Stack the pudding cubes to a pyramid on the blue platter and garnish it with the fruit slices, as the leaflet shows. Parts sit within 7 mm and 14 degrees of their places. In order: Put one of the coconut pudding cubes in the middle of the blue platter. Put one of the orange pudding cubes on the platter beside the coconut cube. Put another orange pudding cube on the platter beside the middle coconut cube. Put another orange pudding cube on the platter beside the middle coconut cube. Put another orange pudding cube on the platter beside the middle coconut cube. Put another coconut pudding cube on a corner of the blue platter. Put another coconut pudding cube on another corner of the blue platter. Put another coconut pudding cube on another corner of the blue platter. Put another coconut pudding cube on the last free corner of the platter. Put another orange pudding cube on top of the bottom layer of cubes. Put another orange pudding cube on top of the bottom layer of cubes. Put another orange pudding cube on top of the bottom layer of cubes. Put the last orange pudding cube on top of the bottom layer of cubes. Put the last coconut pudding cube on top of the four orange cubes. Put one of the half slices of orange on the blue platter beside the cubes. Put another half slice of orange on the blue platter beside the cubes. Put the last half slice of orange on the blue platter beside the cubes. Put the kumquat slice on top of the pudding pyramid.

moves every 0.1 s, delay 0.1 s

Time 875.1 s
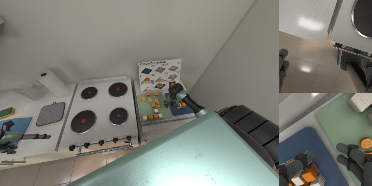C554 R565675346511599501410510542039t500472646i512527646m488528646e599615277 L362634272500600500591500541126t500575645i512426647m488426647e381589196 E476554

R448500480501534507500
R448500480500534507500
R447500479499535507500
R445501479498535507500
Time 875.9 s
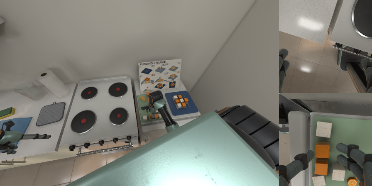C554 R523676331493600495475503597039t500472646i512527646m488528646e562629263 L362634272500600500591500541126t500575645i512426647m488426647e381589196 E476554

R482508492499511502500
R494506497
hold
hold
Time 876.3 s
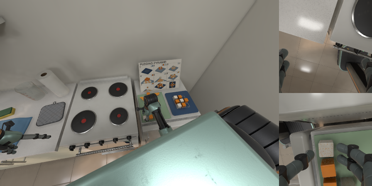C554 R515678328491599495489504599039t500472646i512527646m488528646e552629258 L362634272500600500591500541126t500575645i512426647m488426647e381589196 E476554

R501499499
R501500499
R501508499
R502515500
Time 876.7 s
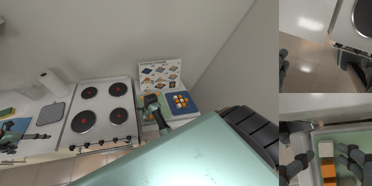C554 R515679328491599495489504599039t500472646i512527646m488528646e552629258 L362634272500600500591500541126t500575645i512426647m488426647e381589196 E476554

R502516500
R502513499
R501507499
hold
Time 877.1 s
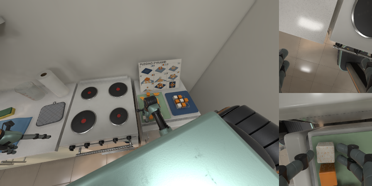C554 R515685328491599495489504599039t500472646i512527646m488528646e553629258 L362634272500600500591500541126t500575645i512426647m488426647e381589196 E476554

hold
hold
Rt500504500i500496500m500496500
Rt500505500
Rt500505500i500496500m500496500
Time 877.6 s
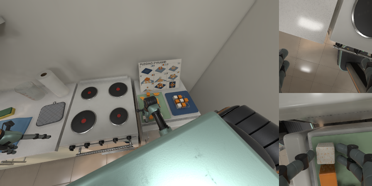C554 R515685328491599495489504599033t500475646i512524646m488525646e553629258 L362634272500600500591500541126t500575645i512426647m488426647e381589196 E476554

Rt500505500i500496500m500496500
Rt500502500i500495500m500496500
Ri500499500m500499500
Rt500504498i500498499m500498499
hold
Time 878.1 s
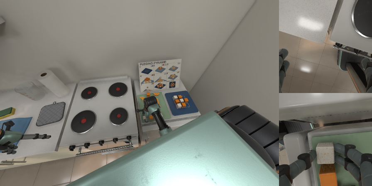C554 R515685328491599495489504599029t500477646i512523647m488523647e553629258 L362634272500600500591500541126t500575645i512426647m488426647e381589196 E476554

Rt500505499i500497499
R501493499t500504500m500497500
R501484500t500503500
R501473500
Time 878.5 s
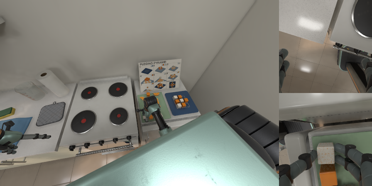C554 R515682328491599495489504599027t500478646i512523646m488523647e553629258 L362634272500600500591500541126t500575645i512426647m488426647e381589196 E476554

R503467501500501500500
R513471506500505500500
R526481513500510500500
R541489521499515499500
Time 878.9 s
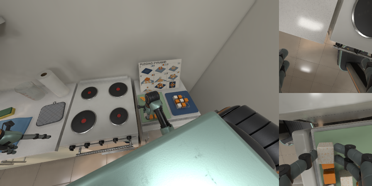C554 R520671331491599496496503600027t500478646i512522646m488522647e559629262 L362635272500600500591500541126t500575645i512426647m488426647e381589196 E476554

R552495527499519499500
R557498530500522499500
R559500530500525499500
R558500529500526499500
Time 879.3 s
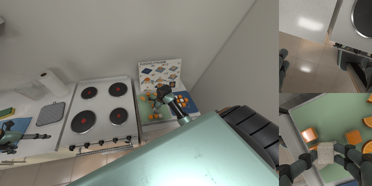C554 R542670342492600498526504596027t500478646i512522646m488522647e587622275 L362634272500600500591500541126t500575645i512426647m488426647e380589196 E476554

R558500529500527500500
R558500530501527500500
R557501530501527500500
R557500530501527500500
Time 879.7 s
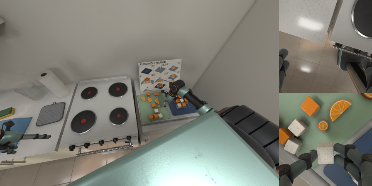C554 R566671355492600502561504579026t500478646i512522646m488522647e609606285 L362634272500600500591500541126t500575645i512426647m488426647e381589196 E476554

R557500530501527500500
R558500530501526500500
R558500530501526500500
R559500530501525500500
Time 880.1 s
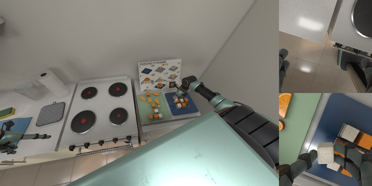C554 R589671368493600505586504551026t500478646i512522646m488522647e616594291 L362634272500600500591500541126t500575645i512426647m488426647e380589196 E476554

R558501529502524500500
R553503527502521500500
R547505524501517500500
R532507516501512500500
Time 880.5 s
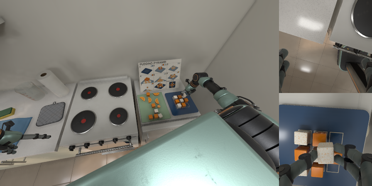C554 R609672379494599508597504525026t500478646i512522646m488522647e615593296 L362634272500600500591500541126t500575645i512426647m488426647e380589196 E476554

R518507509501507500500
R507505503501503499500
hold
hold
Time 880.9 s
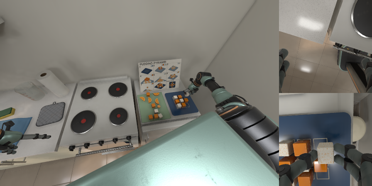C554 R616675383494599509599504516026t500478646i512522646m488522647e610594301 L362634272500600500591500541126t500575645i512426647m488426647e380589196 E476554

hold
R499506498
R499514498499499500500
R499518499
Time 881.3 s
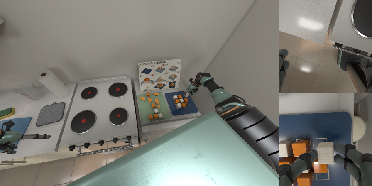C554 R616678382495599509599504516026t500478646i512522646m488522647e608596302 L362634272500600500591500541126t500575645i512426647m488426647e380589196 E476554

R499517500
R500513499
R500508498t500503499m500497499
hold
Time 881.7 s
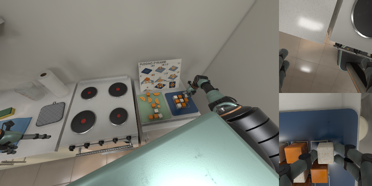C554 R616684382495600508599504516026t500479646i512522646m488522647e604599304 L362634272500600500591500541126t500575645i512426647m488426647e381589196 E476554

hold
hold
hold
R500500499i500498500m500498499
Rt500501500i500499500m500499500
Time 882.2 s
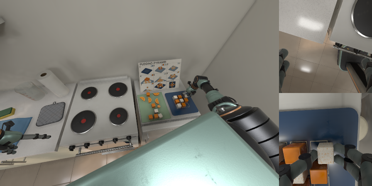C554 R616684382495600508599504517026t500479645i512522646m488522646e604599304 L362634272500600500591500541126t500575645i512426647m488426647e380589196 E476554

Rt500499500i500501500m500501500
R501498499500500501500t500497500i500503500m500502500
R502497499501500507500t500496500i500504500m500504500
R503494499501500513500t500496500i500504500m500504500
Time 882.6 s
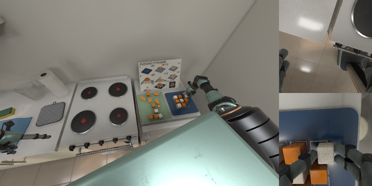C554 R616684382493599508598505517030t500477646i512524646m488523646e604598305 L362634272500600500591500541126t500575645i512426647m488426647e381589196 E476554

R505493499501500516500t500496500i500501500
R504492499501499515500t500498500i500501500m500501500
R499495498501499510500
R494497498
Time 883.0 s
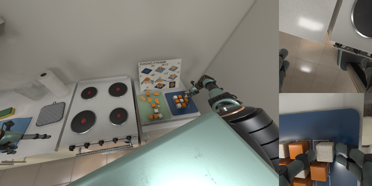C554 R617682382473596510595525517037t500473646i512526647m488526647e603594309 L362634272500600500591500541126t500575645i512426647m488426647e380589196 E476554

R491499497
R490499497
R492499497
R494499498
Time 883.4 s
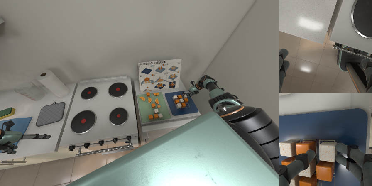C554 R613682382472595510595526518037t500473646i512527647m488526647e605596306 L362634272500600500591500541126t500575645i512426647m488426647e380589196 E476554

R497499499
hold
hold
hold
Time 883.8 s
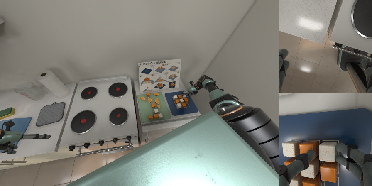C554 R612682382472595510595526518037t500473646i512527647m488526647e605596306 L362634272500600500591500541126t500575645i512426647m488426647e380589196 E476554

R501489498t500499500i500501500m500501500
R499481498
R488479492500500499500
R474484485499500498500
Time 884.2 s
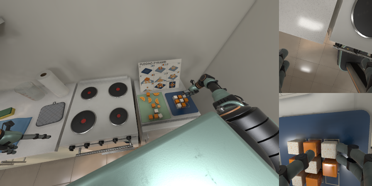C554 R610676381473596510595525517038t500472646i512527647m488527647e610594301 L362634272500600500591500541126t500575645i512426647m488426647e380589196 E476554

R460489477498500496500
R449493472498500495500
R442497467498500494500
R439499467498500494500
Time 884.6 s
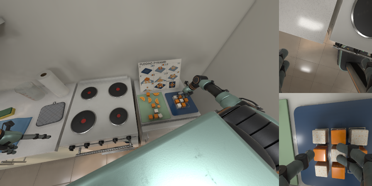C554 R592674370480598507597518517038t500472646i512527647m488527647e617592291 L362634272500600500591500541126t500575645i512426647m488426647e380589196 E476554

R437500466497500494500
R438500466497500494500
R438500466497500493500
R440500467497500493500
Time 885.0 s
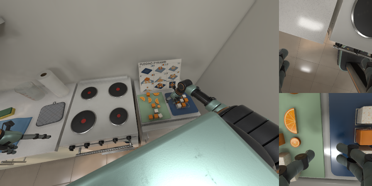C554 R566674356490599504598509516039t500472646i512527647m488527647e608606284 L362634272500600500591500541126t500575645i512426647m488426647e380589196 E476554

R442501469497500494500
R445503470498500494500
R457506476498499495500
R473508485
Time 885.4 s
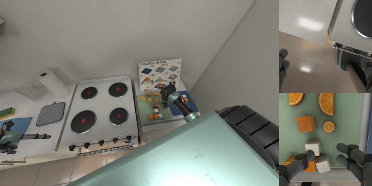C554 R544676344498600501599501516039t500472646i512527647m488527647e584624274 L362634272500600500591500541126t500575645i512426647m488426647e381589196 E476554

R488507492499500499500
hold
R501501499
hold
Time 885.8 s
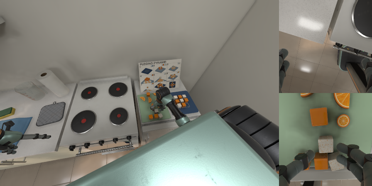C554 R541678342500600500599501516039t500472646i512527647m488527647e578626272 L362634272500600500591500541126t500575645i512426647m488426647e381589196 E476554

hold
R500502501
R500507502500500499500
R501511502
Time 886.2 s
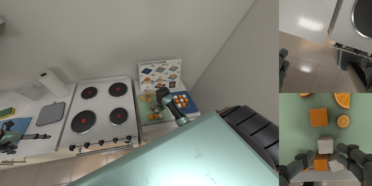C554 R541679343500600500599500516039t500472646i512527647m488527647e577626272 L362634272500600500591500541126t500575645i512426647m488426647e381589196 E476554

R501513501
R501513500
R501510500
R501506499
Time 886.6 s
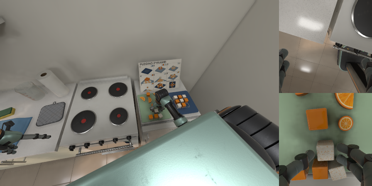C554 R541684343500600500599500516039t500472646i512527647m488527647e575626272 L362634272500600500591500541126t500575645i512426647m488426647e381589196 E476554

hold
hold
hold
Rt500506500i500495500m500495500
hold
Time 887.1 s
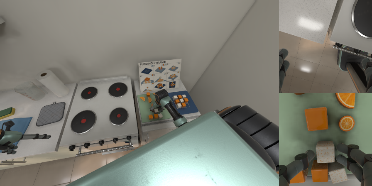C554 R541685343500600500599500516036t500473646i512527647m488526647e575626271 L362634272500600500591500541126t500575645i512426647m488426647e381589196 E476554

Rt500506500i500495500m500495500
Rt500503500i500495500m500495500
Rt500502499i500499500m500499500
R501500500t500504498i500498499m500498499
R501498500
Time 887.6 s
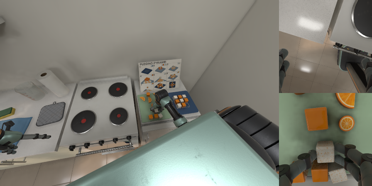C554 R541685343500600500599500516029t500477646i512523647m488523647e575626271 L362634272500600500591500541126t500575645i512426647m488426647e381589196 E476554

R501491500t500505499i500497499m500497499
R505483501
R519477503
R536475507
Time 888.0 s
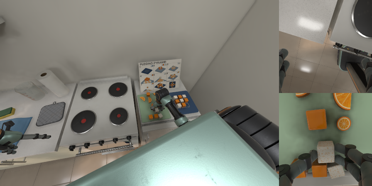C554 R544679344500600500599500516027t500479645i512523646m488523646e580625273 L362634272500600500591500541126t500575645i512426647m488426647e381589196 E476554

R553481511
R564488513
R569494514
R567496515
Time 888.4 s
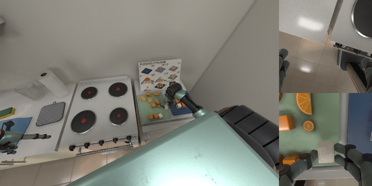C554 R567674349500600500599500516026t500479645i512522646m488522646e607608281 L362634272500600500591500541126t500575645i512426647m488426647e380589196 E476554

R568496515
R566496514
R567496514
R565497514
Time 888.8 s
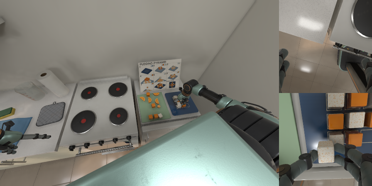C554 R595673356500600500599500516026t500479645i512522646m488522646e624585287 L362634272500600500591500541126t500575645i512426647m488426647e381589196 E476554

R562499513
R555502511
R539505507
R522506503
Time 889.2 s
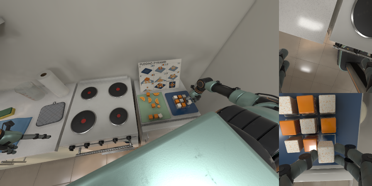C554 R616673360500600500599500516026t500479645i512522646m488522646e626578290 L362634272500600500591500541126t500575645i512426647m488426647e380589196 E476554

R509504501
hold
hold
R499499498
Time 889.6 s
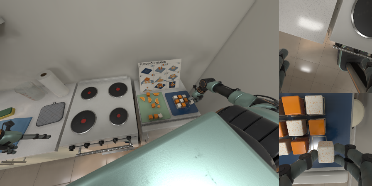C554 R620675361500600500599500516026t500479645i512522646m488522646e625581290 L362634272500600500591500541126t500575645i512426647m488426647e381589196 E476554

hold
R500500498
R500507498
R500514498500501500500
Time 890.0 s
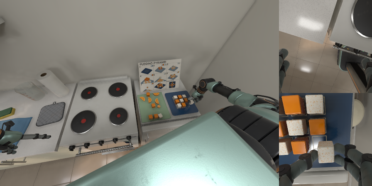C554 R619676361500600500599500516026t500479645i512522646m488522646e624582290 L362634272500600500591500541126t500575645i512426647m488426647e380589196 E476554

R500517498
R501516499
R500513499
R500508499
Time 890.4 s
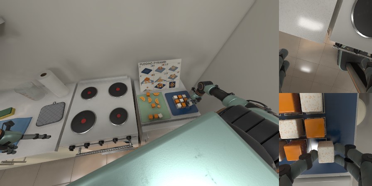C554 R619683361500600499599500515026t500479645i512522646m488522646e620590289 L362634272500600500591500541126t500575645i512426647m488426647e380589196 E476554

hold
R500500498
hold
hold
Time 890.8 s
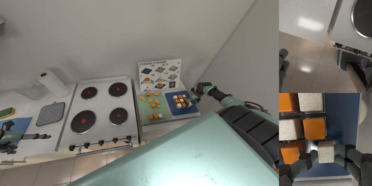C554 R619684361500600500599500515026t500479645i512522646m488522646e619591289 L362634272500600500591500541126t500575645i512426647m488426647e380589196 E476554

Rt500501500
R501500499i500499500m500499500
R501499499t500499500i500501500m500501500
R500498499500500501500t500498500i500503500m500503500
R502496499499500506500t500497500i500504500m500504500
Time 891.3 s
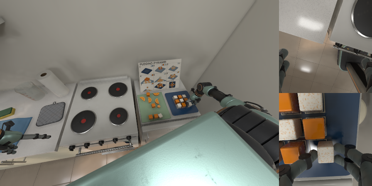C554 R620684361500600500599500515028t500478646i512523646m488523646e620591289 L362634272500600500591500541126t500575645i512426647m488426647e381589196 E476554

R503494500498500512500t500497500i500504500m500504500
R504493500498500515500t500496500i500501500m500502500
R503493500498500515500
R499495499499500510500
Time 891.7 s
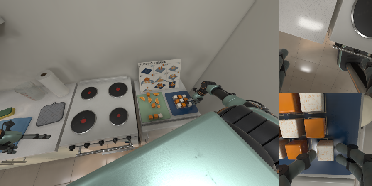C554 R620682361484599497597517515035t500474646i512526646m488527647e619589292 L362634272500600500591500541126t500575645i512426647m488426647e380589196 E476554

R494498498
R491499497i500501500
R490499497
R491499497
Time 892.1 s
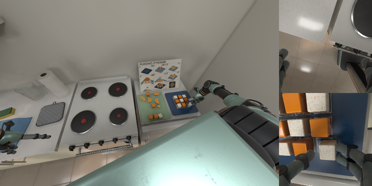C554 R618681360478597496596523515037t500473646i512526646m488527647e619589292 L362634272500600500591500541126t500575645i512426647m488426647e380589196 E476554

R494499498
R497499499
R499499499
hold
